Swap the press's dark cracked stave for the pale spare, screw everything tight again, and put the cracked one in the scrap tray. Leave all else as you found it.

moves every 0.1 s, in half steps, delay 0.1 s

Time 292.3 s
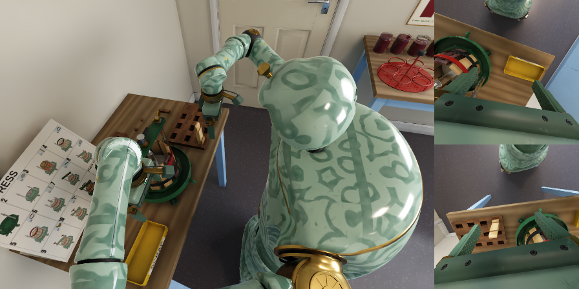C553 R488648383500600500483500402110e522608446 L444644313500600500483500402110e458596242

hold
R502494500 L502494500e504486498
R502480500e506478498 L502480500e512456501
R504464498500500502500e510458497 L504464500e520432501
R504452498e512446497 L504450498500500502500e522426502
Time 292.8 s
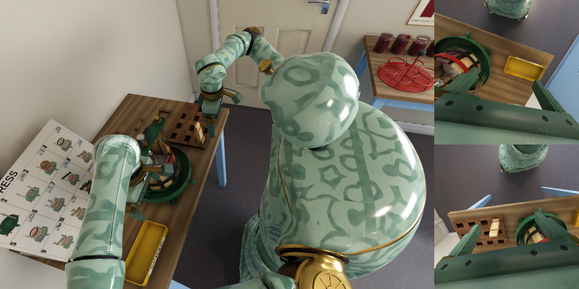C553 R489644383500600500483500402110e524603446 L444640313500600500483500402110e461587243

R502448500e510446495 L502446498e522430504
R500458500e506456494 L500456500e516444503
R500460500e506456494 L500460500e514448503
R500458500e508452497 L500458500e514448503
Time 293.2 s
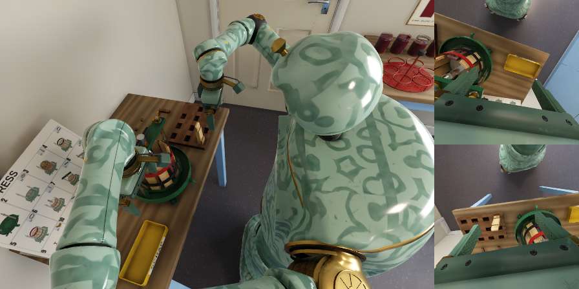C553 R489634383500600500483500402110e526592445 L444630313499600500483500401110e465574243

R502458498e508452497 L502458500e514450503
R502462500e506456496 L500464500e512454503
R498466500e506458496 L498468500e510456503
R498476500e506464496 L498478500e508464503
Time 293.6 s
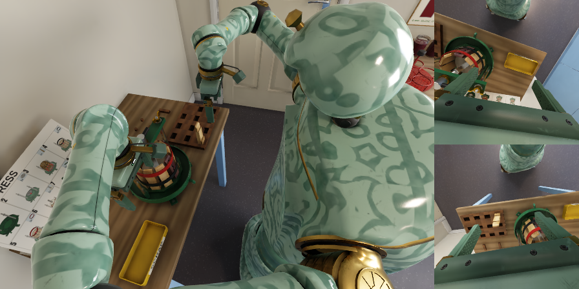C553 R489626383500600500483500402110e527583444 L444622313499600500483500402110e467563244

R500490500500500498500e502480498 Le504482502
L500500498500500498500
hold
L500496500
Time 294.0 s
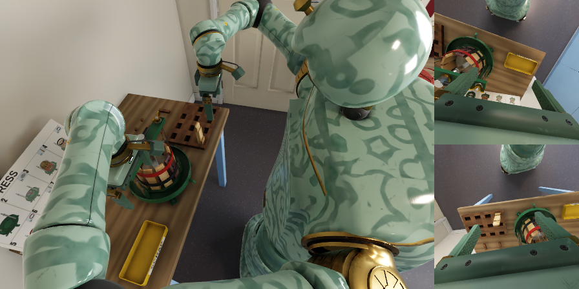C553 R488625383501600500483500402110e528580444 L443621313500600500483500402110e468562245

hold
hold
R502500498498500500500
R503502492496502500500
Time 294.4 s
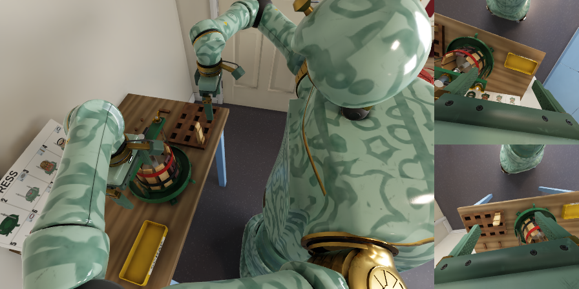C553 R489625383501600499483499402110e528580444 L444621313500600500483500402110e468561245

R505502484494502498500
R508502478490504495500e496498498
R510502471486506493500e500500502
R513502463481510491500e498504500
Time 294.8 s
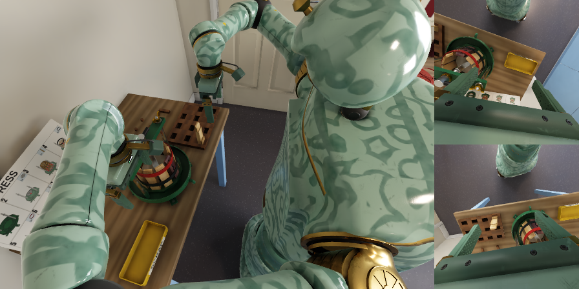C553 R490625379504600492479493402110e527581444 L444621313500600500483500402110e468561245

R515502455477512488500e498504500
R516500449475514486500e498500500
R518496441471518484500e496502498
R523492433467522480500e496510500
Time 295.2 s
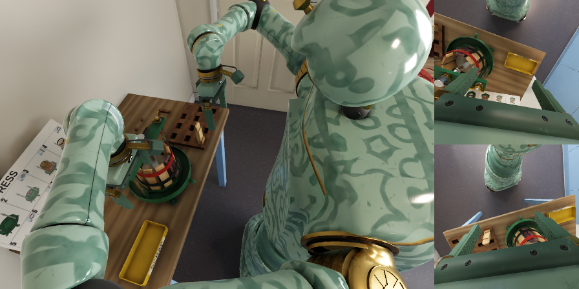C553 R493626368512596473467478408110e526581444 L444621313500600500483500402110e468561245

R523486428464526473500e494510498
R522474423462530469500e494508498
R520464417459534463500e492508495
R516456415457540455500e492514497
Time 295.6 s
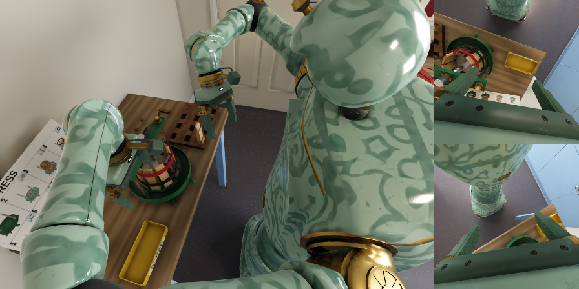C553 R498621351523580444442466426110e524583443 L444621313500600500483500402110e468561245

R508446418458546449500e496508498
R498436422458548441500e494508498
R485426427457552433500e494512498
R469424436457556425500e494520498
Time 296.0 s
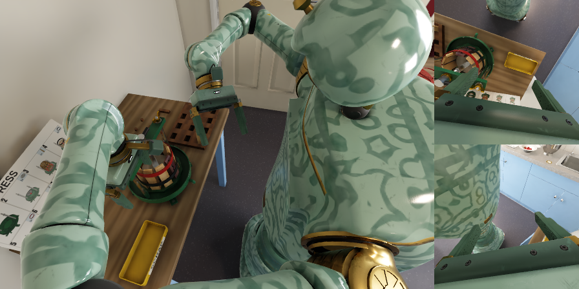C553 R497607334525547415409482463110e523585442 L444621313500600500483500402110e468561245

R448426446460558417500e492516495
R431432459463560409500e492514495
R414442474463562403500e494514496
R399452489463562399500e494512498
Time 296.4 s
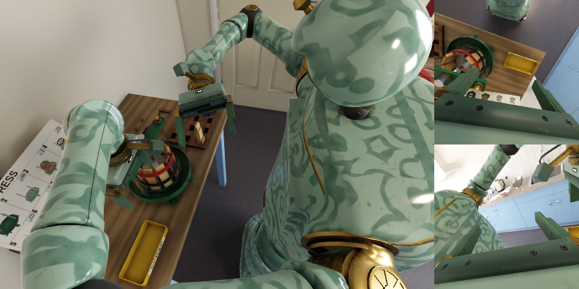C553 R483593325502511401410542503110e521587441 L444621313500600500483500402110e468561245

R385462506464562395500e494504498
R378474521464562393500
R377484537462564391500
R386498550460564391500
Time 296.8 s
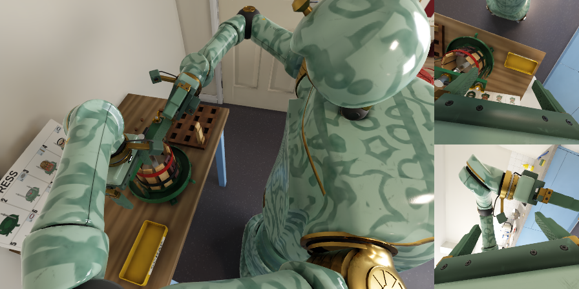C553 R457587328459500409474596512110e519586440 L444621313500600500483500402110e468561245

R397516559458564393500
R415536562458564395500
R435550565457564397500e494486496
R457560567461564403500e494478494
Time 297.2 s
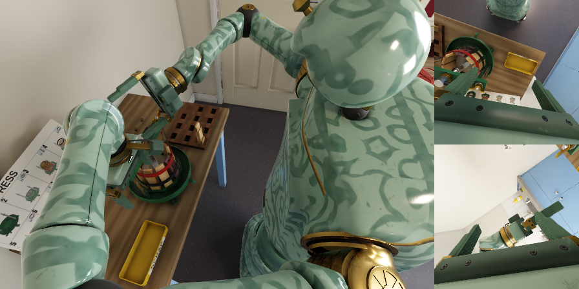C553 R438594342429522433549584475110e518584439 L443621313500600500483500402110e468561245

R477566567465564407500e493480491
R497568564468564411500e494480494
R518566559472564418500e496484496
R534560553477562424500e494484494
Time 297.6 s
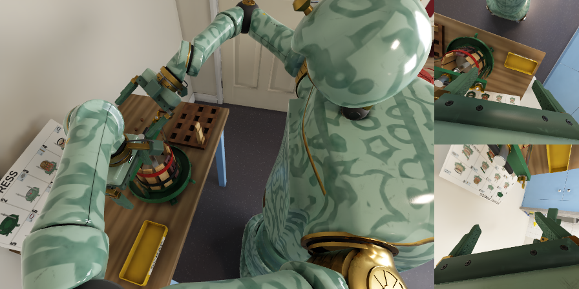C553 R437609355429557459565531431110e517581438 L444621313500600500483500402110e468561245

R547554546483558429500e492484493 Le500500500
R555546542489556433500e492482493
R559536538494552439500e492484493
R564526535498548446500e492488493
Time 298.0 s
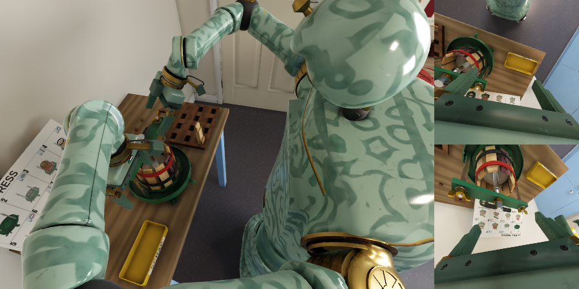C553 R448619365452585477536496407110e516578437 L444621313500600500483500402110e468561245

R564518531501542452500e496486494 Le500498502
R560512528503538456500e496486494
R556506524505534460500e494490494
R551500522506528466500e496488494
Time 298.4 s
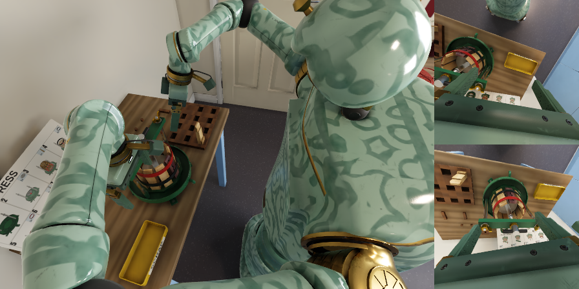C553 R461622371477597489505490401110e516575436 L444621313500600500483500402110e468561245

R545496517508524473500e496492496
R539494515508520476500e496492496
R533492512507516480500e496494496
R527494512505514484500e498492496
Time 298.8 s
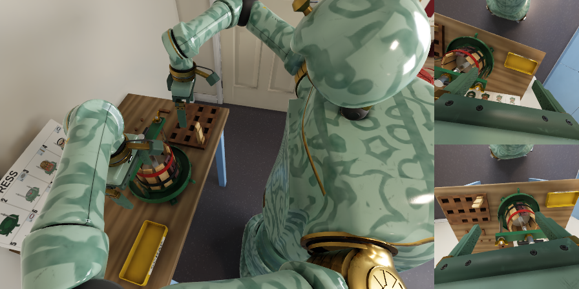C553 R470621375493600497488496401110e515574436 L444621313500600500483500402110e468561245

R521496510505510488500e500498500
R514494505505506492500
R510498503502504496500
R504498500500502498500
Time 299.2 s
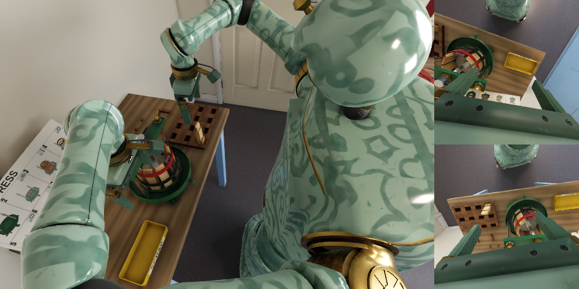C553 R473621376499600500483500402110e515573435 L444621313500600500483500402110e468561245

hold
hold
hold
B501499500
B504498499
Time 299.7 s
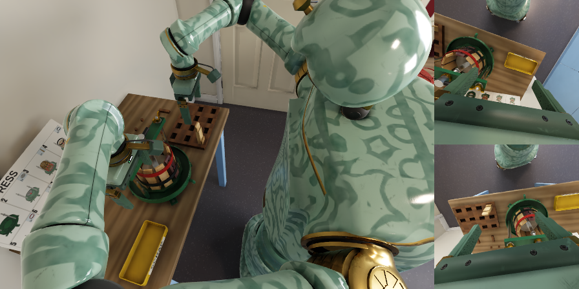C553 R473621376500600500482500402110e515573435 L444621313500600500483500402110e468561245

B508496497
B512495496
B515493495
B518492494
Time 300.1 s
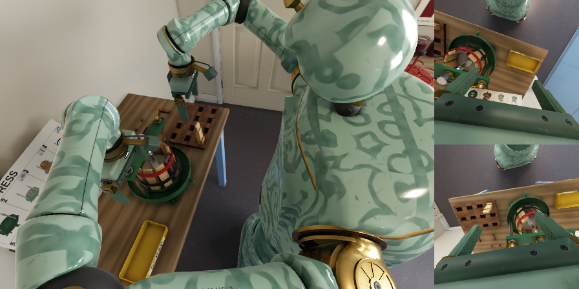C553 R469621380500600500481500402110e512573439 L439621317500600500482500402110e462561249

B520490494
B522489493
B524489492
B525489492
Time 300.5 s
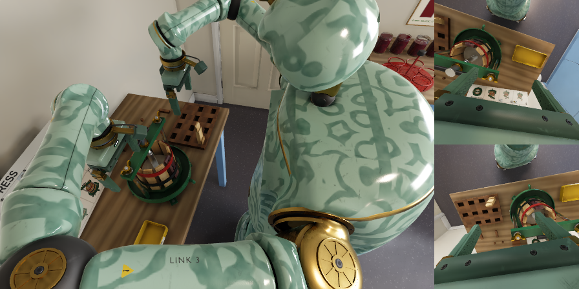C553 R462621388500600500479500402110e506573446 L431621326500600500479500402110e453561257

B525488492
B525488492
B525489492
B523489492
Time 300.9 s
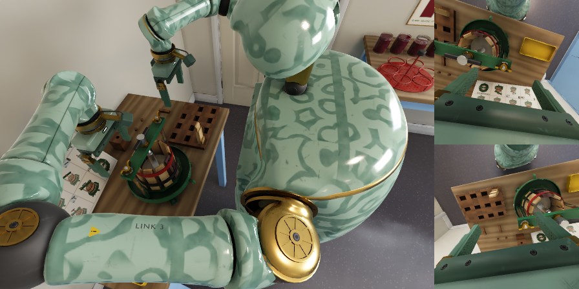C553 R454621398500600500477500403110e500573455 L421621336500600500477500403110e441561267

B521490493
B519491494
B517492495
B514493496
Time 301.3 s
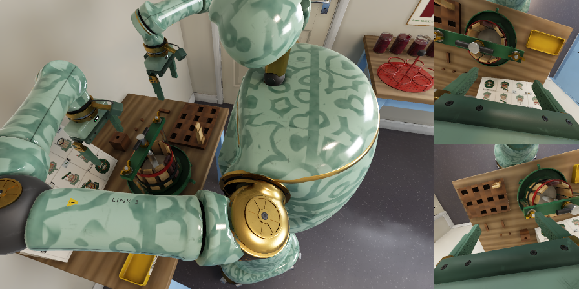C553 R448621405500600500475500403110e495573461 L414621345500600500475500403110e433561275

B511495496
B507497497
B503498499
hold
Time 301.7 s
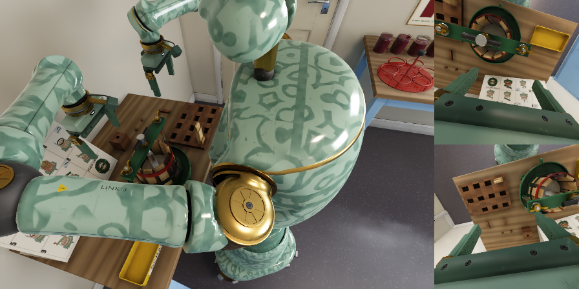C553 R446621409500600500474500403110e493573464 L411621348500600500474500403110e430561278

hold
hold
hold
R489508487500500500460 L507508482500500500460
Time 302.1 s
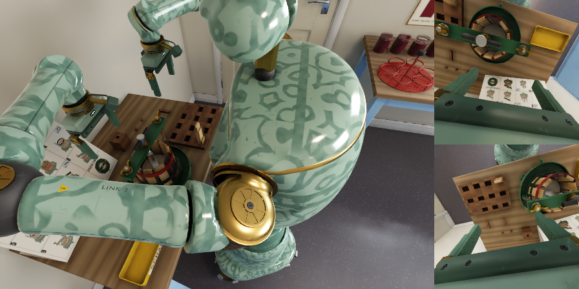C553 R446621409500600500474500403110e493573464 L411621348500600500474500403110e430561278

R478516472500500500460 L519516463500500500460
R461526455500500500460 L526528440500500500469
R450534444 L532536424
R457532451 L529532434
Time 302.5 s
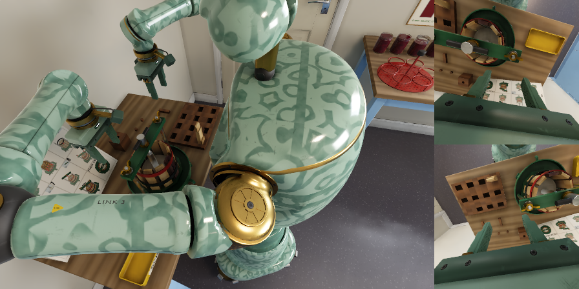C553 R438626400500600500474500403062e483575457 L416627336500600500474500403062e431563266

R472522466 L521520455500502498500
R487510485 L514510479
R496502496 L506502494
hold
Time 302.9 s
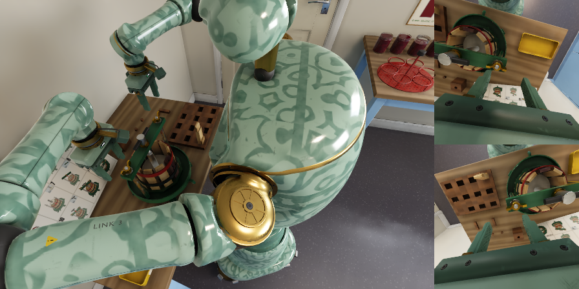C553 R434629395500600500474500403062e479576453 L419630330500600500474500404062e432565259

hold
hold
hold
R502498500
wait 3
R494526502 L523522492
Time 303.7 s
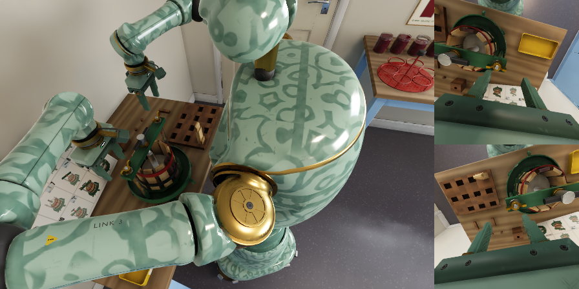C553 R434629395500600500474500403062e479576453 L419630330501600500474500404062e432565260

R488550503 L541544487
R492552503 L531548490
R498540500 L510540499
R509522491 L495522510
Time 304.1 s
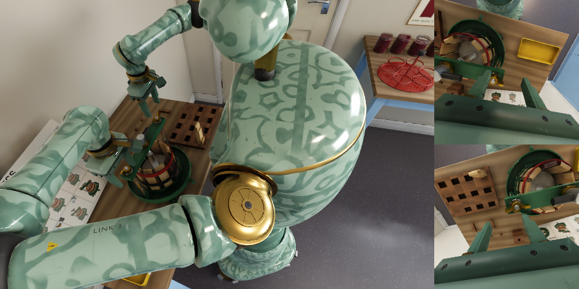C553 R432640396500600500474500403062e477583453 L425639328500600500474500404062e431570258

R519506481 L483506519
R536500481e504500504 L466498520
R549500486e509500509 L453498515
R548500496e515498515 L454498505
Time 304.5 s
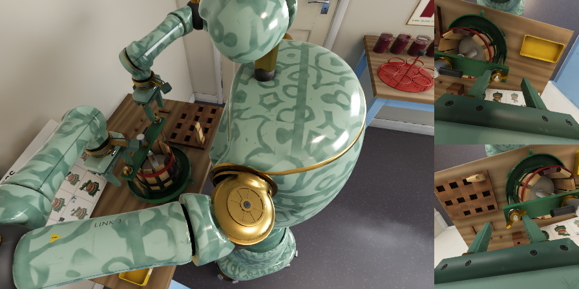C553 R439641392500600500474500403062e478583454 L418640332501600500473500404062e429571262

R533498508e517496515 L469498490
R522498524e521502518 L482500475
R514498533 L491498465
R500500534 L503500464
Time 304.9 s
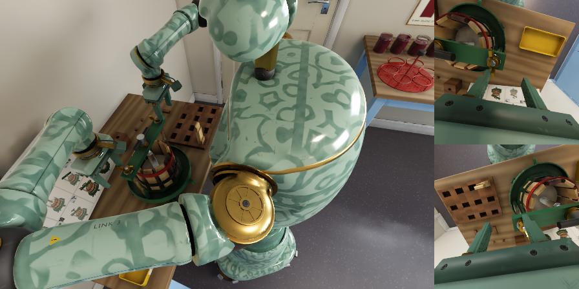C553 R444640396500600499474499403062e483583459 L413640328501600500473501404063e430572259

R484498529 L516500471
R464498521 L536498479
R453498515 L549498484
R456498505 L546498495
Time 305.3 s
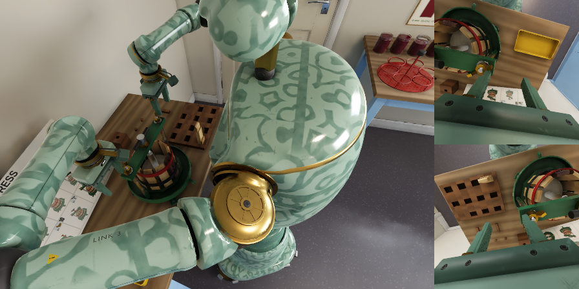C553 R438640401501600499475499403062e483584459 L419640323500600500474500403062e432571253

R469498490 L533498510
R480498474 L522498526
R488498467 L513500535
R502498466 L502500534
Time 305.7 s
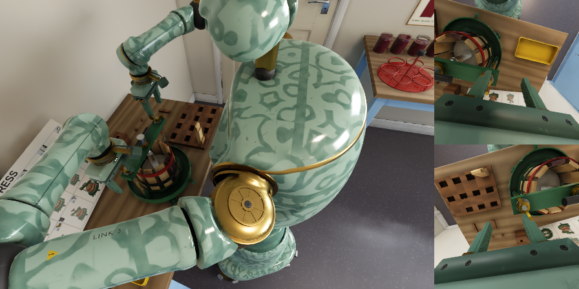C553 R432640397501600500474500403061e478584454 L424640327500600500474500403061e431570257

R516500471 L486498527
R536500477 L466498522
R551498482500500500500 L451498516
R548500496 L454498503
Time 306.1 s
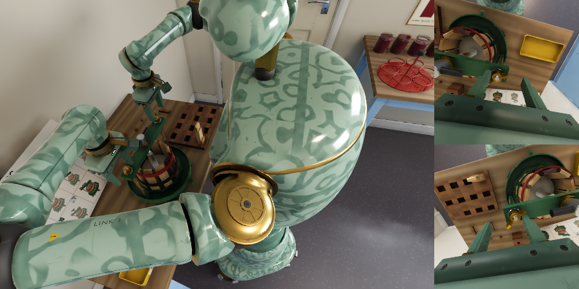C553 R439640392499600500474500403062e478582454 L418639332501600500473500404062e429571262

R533500510 L469498488
R522498526 L482500475
R514498533 L491500465
R500498532e521508520 L502498466
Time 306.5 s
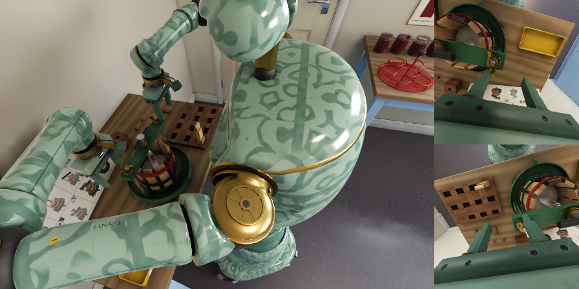C553 R444640396500600500474500403062e483582458 L413639328501600500473500404062e430572258

R484498527e509514511 L516498471
R464498523e496508498 L536500477
R451500516 L549498484
R456498505 L546498497
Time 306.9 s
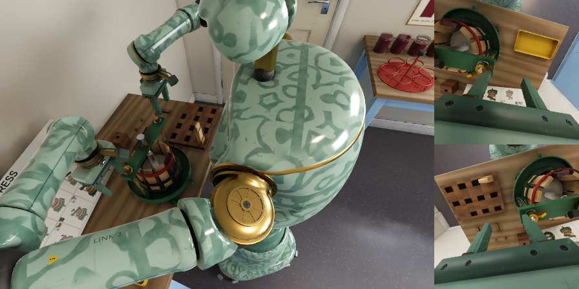C553 R437640401501600500474500403062e483584458 L419639323500600500474500403062e432571253

R469498488 L533500510
R480498474 L520500526
R489498465 L511498535
R502498466 L502498534
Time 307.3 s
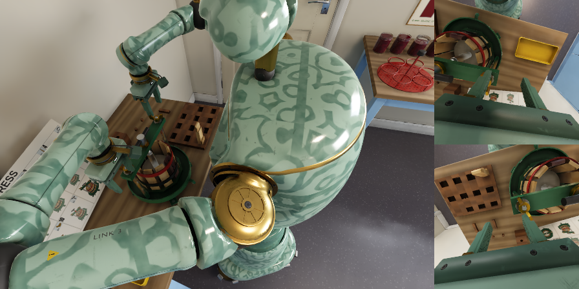C553 R433640397501600500474500403061e478583454 L424639327500600500474500404061e431570257

R516500471 L486498527
R538500477 L466498522
R551500484 L453498515
R546500497 L456500503
